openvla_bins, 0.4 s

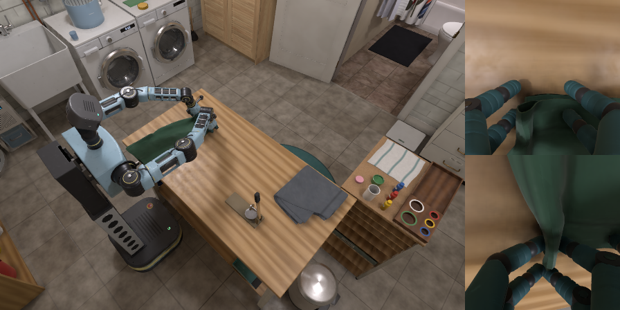R -131 -167 1711, 5 29 96, -70 -67 24, 3, tips 19 0 130, 19 19 130, -19 5 132, -19 -5 132. L -214 -244 1763, 24 45 86, 71 52 -47, 46, tips 19 31 131, 19 -31 131, -19 -33 131, -19 32 131. Base. Camera 1334, 1 -57 -82

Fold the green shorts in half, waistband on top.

128 128 128 128 128 128 1 128 128 128 128 128 128 128 128 128 128 128 128 131 131 126 127 129 128 70 128 123 128 128 132 128 128 130 128 128 126 128 128 128 128
